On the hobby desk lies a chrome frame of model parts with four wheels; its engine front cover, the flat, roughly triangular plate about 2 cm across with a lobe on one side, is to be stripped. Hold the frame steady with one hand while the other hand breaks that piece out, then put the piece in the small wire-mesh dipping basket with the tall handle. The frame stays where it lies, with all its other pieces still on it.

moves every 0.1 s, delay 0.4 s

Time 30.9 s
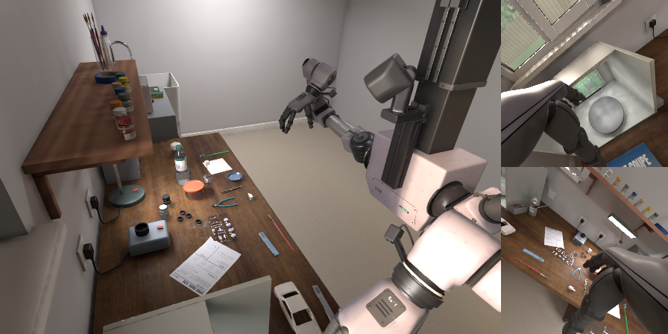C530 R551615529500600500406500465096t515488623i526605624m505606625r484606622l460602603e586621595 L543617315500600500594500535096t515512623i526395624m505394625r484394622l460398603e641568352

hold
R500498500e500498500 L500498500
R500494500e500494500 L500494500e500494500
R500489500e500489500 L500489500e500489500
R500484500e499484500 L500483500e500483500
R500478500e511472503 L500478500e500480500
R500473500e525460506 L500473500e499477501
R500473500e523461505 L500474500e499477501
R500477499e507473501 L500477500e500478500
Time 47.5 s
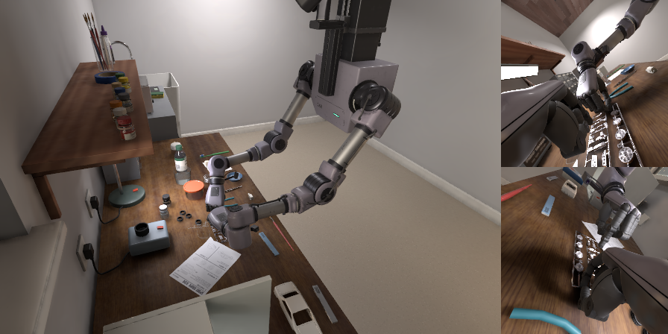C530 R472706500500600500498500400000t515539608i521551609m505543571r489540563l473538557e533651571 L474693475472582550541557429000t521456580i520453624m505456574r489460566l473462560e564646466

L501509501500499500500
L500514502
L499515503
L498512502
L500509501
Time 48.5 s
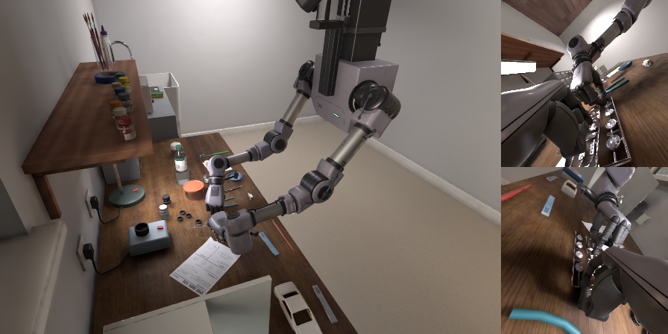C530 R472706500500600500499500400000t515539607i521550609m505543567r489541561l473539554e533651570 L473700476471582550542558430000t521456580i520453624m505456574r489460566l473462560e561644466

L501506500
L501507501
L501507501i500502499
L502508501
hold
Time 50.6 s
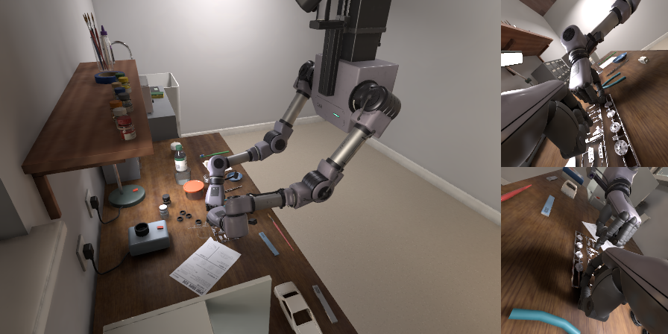C530 R472706500500600500498500400000t515539607i521550609m505543567r489541561l473539554e533651570 L474695475482593531548536420000t521457581i520456623m505456574r489460566l473462560e563648473

hold
Li500498501
hold
L500500501
Lt500500502i500496501
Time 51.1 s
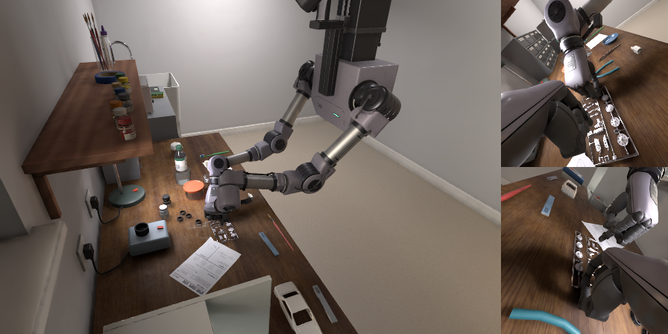C530 R472706500500600500498500400000t515539607i521550609m505543567r489541561l473539554e533651570 L474691473499600501552502415000t521456580i520455624m505456574r489460566l473462560e557646483

Lt499501516i502482505
Lt497518537i503468505
Lt495546540i505451501
Lt496549524
Lt498535504i503473495
Lt499516498
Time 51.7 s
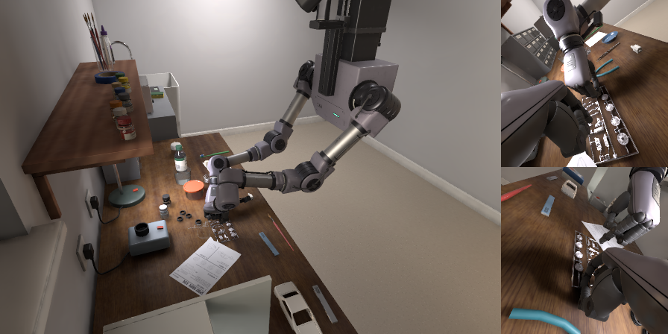C530 R472706500500600500498500400000t515539607i521550609m505543567r489541561l473539554e533651570 L474691473500600500552500415000t520456592i521444627m505456574r489460566l473462560e557645484

Lt499507498
hold
R500500500 Lt500492501i500504501
R500497500 Lt500488502i499508501
R500494500 Lt500487500i499509500
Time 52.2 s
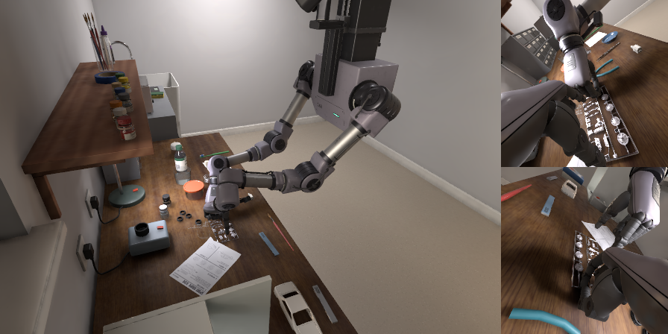C530 R472706500500600500498500400000t515539607i521550609m505543567r489541561l473539554e533651570 L474691473500600500552500415068t515510623i526397625m505456574r489460566l473462560e557645484

R501492500 Lt500488495i500505499
R503493501 Lt500489489i500503498
R506494503 Lt500490486i500505496
R510497505 L500502501t500491489i499507492
R513499506 L499504503t500491495i499509489
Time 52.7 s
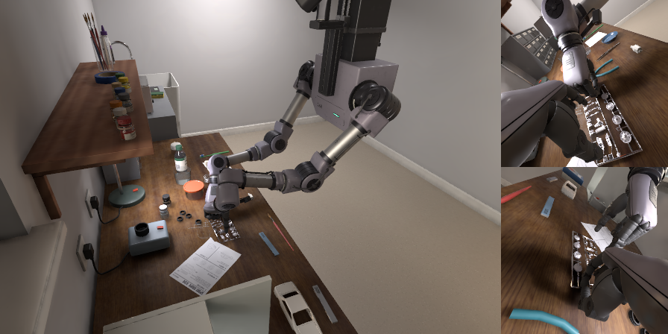C530 R472704500500600500498500400000t515540607i521550609m505543567r489541561l473539554e533651570 L474691473500600500552500415048t515495623i525408627m505456574r489460566l473462560e557645484

R515500506 L499506504t500490498i500509487
R515501507 L499506504i499509492
R514503506 L498507504i499509496
R511505505 L499507504t500499500i500502499
R507506504 L498506504t501491497i500508496m500500498r500500498l500500498
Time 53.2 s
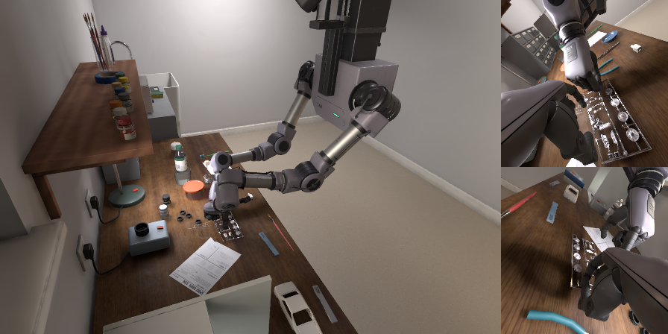C530 R477702502499600500498500400000t515540607i521550609m505543567r489541561l473539554e539655572 L474692473500600500552500415025t515479609i524421613m505456574r489460566l473462560e556645484

R504507502 L498506504t500502500i500503500m500501500r500500499l500500499
R502506501 L498507505t500503500i500502500m500500501l500500501
R500504500 L499507504t500493498i499509497m500500499r500500499l500500499
R500502500 L499506504t500502501i500500501m500499500r500500501l500500501
L498506504t500498500i500502501l500501500
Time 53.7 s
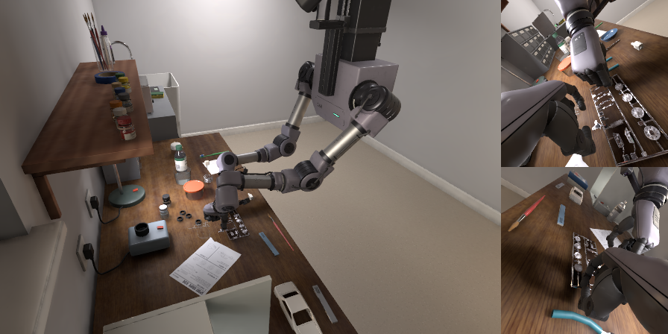C530 R482704505500600500499500400000t515540607i521550609m505543567r489541561l473539554e544657574 L473696476500600500552500415012t516471607i523432608m505457573r489460565l473462558e556645485

L498505504t499505502i500496503m500500501l500500501
Lt500503501i500498501
hold
Lt500501500i500499500
hold
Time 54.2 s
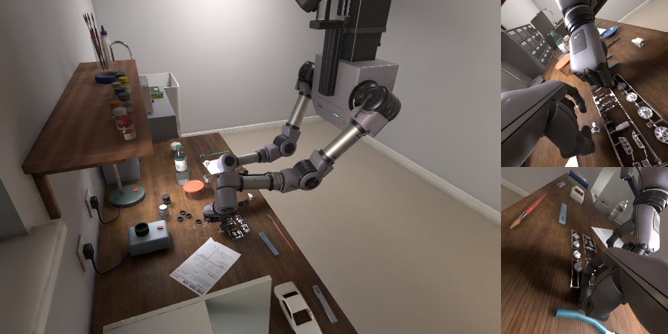C530 R482705505500600500498500400000t515540607i521550609m505543567r489541561l473539554e545658574 L472699478500600500552500415012t516473608i523434609m505456574r489460566l473463559e556645486

hold
hold
L501500499
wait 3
L501506498500498500500
L503512496500497500500
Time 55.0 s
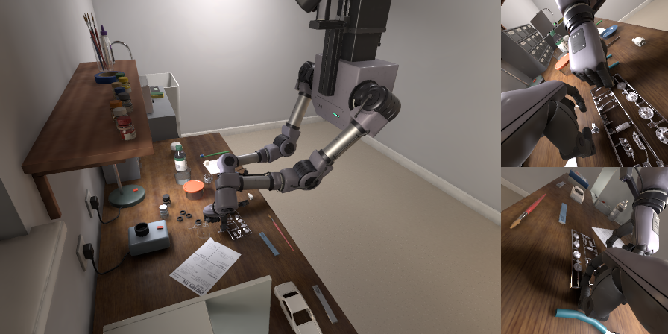C530 R482705505500600500499500400000t515540607i521550609m505543567r489541561l473539554e545658574 L473699478500600500552500415016t515475609i523432610m505456574r489460566l473462560e556645487

L504514496
L502512499500499500500
L499509500
L499506500
L500504500
Rt502503500i500496498r500500499 L500502500
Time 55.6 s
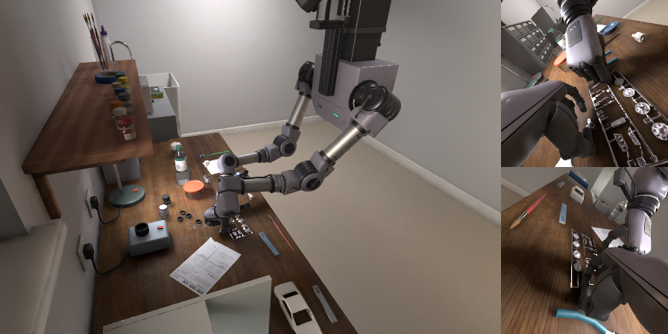C530 R482705505500600500498500400000t515540607i521550609m505543567r489541561l473539554e545658574 L474703476500600500555500416016t515475609i523432610m505456574r489460566l473462560e557646486

L500502500
hold
hold
Lt500496500i500503500
L501501500t500495500i500504500
Li500504500
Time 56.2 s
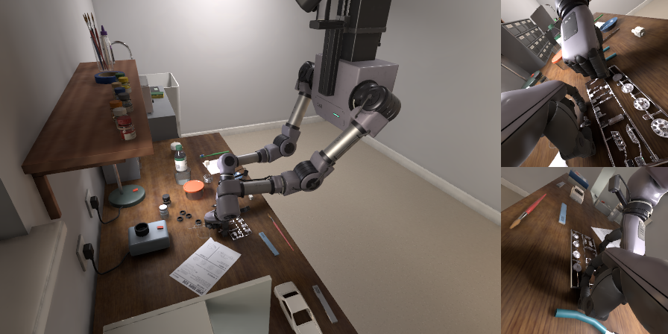C530 R482705505500600500499500400000t515540608i521550609m505543567r488541560l473539554e545658574 L473706476500600500555500416015t516475608i523432609m505456574r489460566l473462560e557646485

Li500504500
Li500504500
Lt500499501i500504501
Lt500497501i500504501
Li500504500
Lt500496500i500505500
